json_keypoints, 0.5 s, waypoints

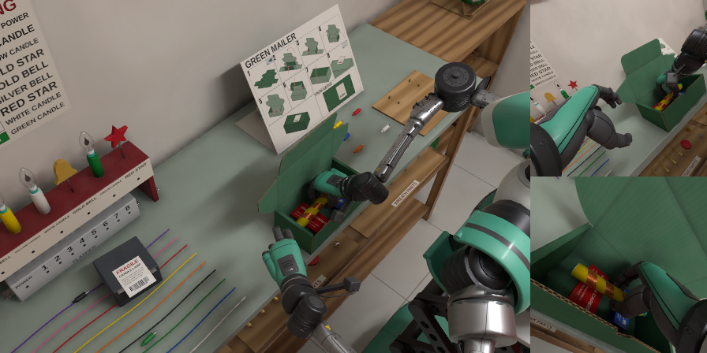R 481 99 42, 17 -12 -98, 98 5 17, 21, tips 15 29 125, 24 65 126, 6 65 125, -10 43 56, -22 42 51. L 385 340 170, 38 -43 -82, -79 30 -53, 62, tips 15 -8 124, 24 -85 126, 6 -85 125, -10 -40 66, -21 -39 60. Base. Camera 9 809 1142, 45 -46 -76, -72 -69 0
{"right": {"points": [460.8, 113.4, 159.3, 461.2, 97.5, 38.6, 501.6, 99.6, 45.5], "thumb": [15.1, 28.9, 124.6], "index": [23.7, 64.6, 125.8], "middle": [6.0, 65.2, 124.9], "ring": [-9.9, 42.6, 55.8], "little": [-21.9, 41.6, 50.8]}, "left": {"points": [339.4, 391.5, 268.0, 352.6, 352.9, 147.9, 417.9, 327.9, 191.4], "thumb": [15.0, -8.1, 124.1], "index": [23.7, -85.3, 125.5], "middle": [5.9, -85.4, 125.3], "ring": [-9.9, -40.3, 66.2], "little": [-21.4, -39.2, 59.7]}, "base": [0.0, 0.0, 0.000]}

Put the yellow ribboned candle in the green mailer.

{"right": {"points": [460.9, 112.2, 159.9, 468.6, 96.6, 40.4, 494.5, 97.9, 44.8], "thumb": [17.6, 44.9, 120.4], "index": [22.4, 55.4, 123.3], "middle": [6.4, 60.4, 123.1], "ring": [-10.0, 42.8, 55.7], "little": [-21.2, 40.7, 51.5]}, "left": {"points": [339.4, 391.4, 268.1, 346.1, 355.3, 143.6, 424.5, 325.3, 195.7], "thumb": [15.0, 3.9, 125.1], "index": [21.7, -97.4, 126.5], "middle": [4.9, -95.4, 126.3], "ring": [-10.9, -41.3, 91.2], "little": [-19.4, -36.2, 72.7]}}
